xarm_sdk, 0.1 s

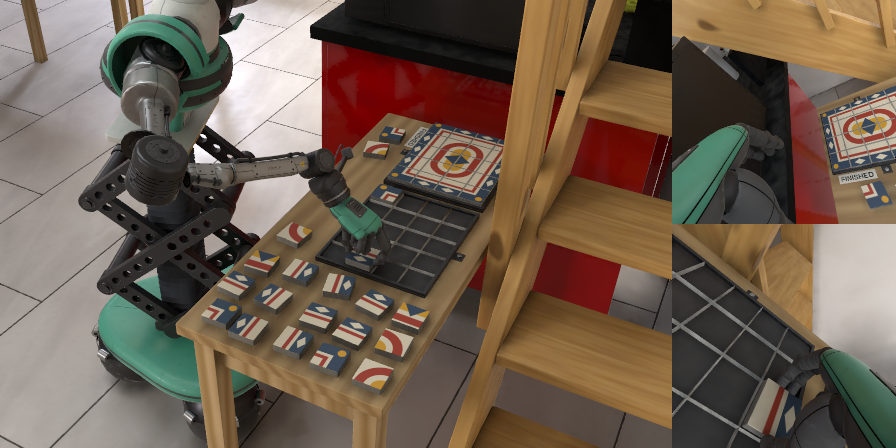R 492 -308 32, 0 1 -100, 94 -33 0, 51, tips 15 13 124, 23 79 125, 6 79 125, -10 43 56, -22 42 51. L 478 275 382, 0 0 -100, -100 0 0, 96, tips 15 12 123, 21 -106 124, 4 -106 125, -13 -107 122, -28 -104 102. Camera 624 -1619 1081, -12 79 -60, 99 15 1
right.set_servo_cartesian([492.3, -308.4, 31.9, -179.9, -0.6, 70.6])
right.set_gripper_position(447)
right.move_thumb(15.2, 13.3, 124.2)
right.move_index(23.4, 78.8, 125.1)
right.move_middle(6.4, 78.8, 125.3)
right.move_ring(-10.0, 42.9, 56.1)
right.move_little(-22.0, 42.1, 51.1)
left.set_servo_cartesian([478.4, 275.1, 382.2, 179.9, -0.1, -90.0])
left.set_gripper_position(850)
left.move_thumb(15.1, 12.0, 123.1)
left.move_index(21.1, -105.7, 124.2)
left.move_middle(4.0, -106.2, 125.3)
left.move_ring(-12.5, -106.9, 121.5)
left.move_little(-28.1, -104.4, 102.2)

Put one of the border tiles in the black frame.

right.set_servo_cartesian([492.5, -308.4, 27.6, -179.9, -0.7, 70.6])
right.set_gripper_position(318)
right.move_thumb(16.9, 36.3, 120.3)
right.move_index(22.5, 67.7, 124.2)
right.move_middle(5.6, 67.9, 122.3)
right.move_ring(-10.1, 42.6, 56.5)
right.move_little(-21.6, 42.2, 51.3)
left.set_servo_cartesian([478.3, 275.2, 382.2, 179.9, -0.1, -90.0])
